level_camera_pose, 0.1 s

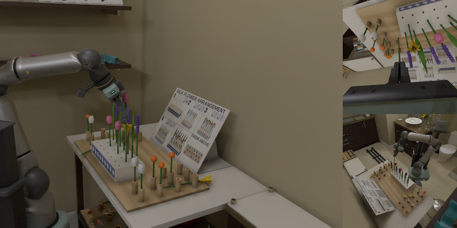R -151 376 1159, 49 85 20, -38 0 92, 3. Camera 670, 1 31 95, 100 -4 0
R462594540549585520462500592003

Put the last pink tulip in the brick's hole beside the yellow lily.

R452596545549585520462500592000
